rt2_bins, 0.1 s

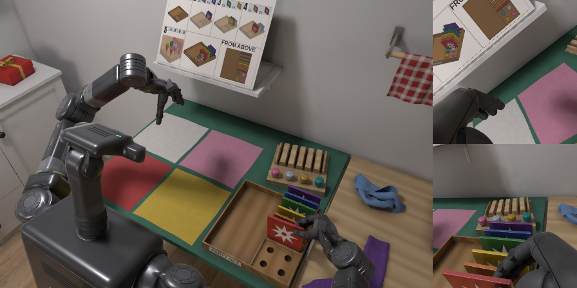R 422 -374 132, 2 71 -70, 100 -1 2, 2, tips 15 38 124, 23 55 125, 7 55 125, -10 42 56, -22 41 51. L 514 116 313, 0 0 -100, -100 0 0, 96, tips 15 12 123, 21 -106 124, 4 -106 125, -13 -107 122, -28 -104 102. Base. Camera -153 -475 956, 63 40 -67, 51 -86 -3

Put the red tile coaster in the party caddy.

0 128 128 126 129 128 126 254 128 128 128 128 128 128 128 128 128 128 128 128 128 128 128 128 128 128 128 128 128 0 128 128 128 128 128 128 128 128 128 128 128 128 128 128 128 128 128 128
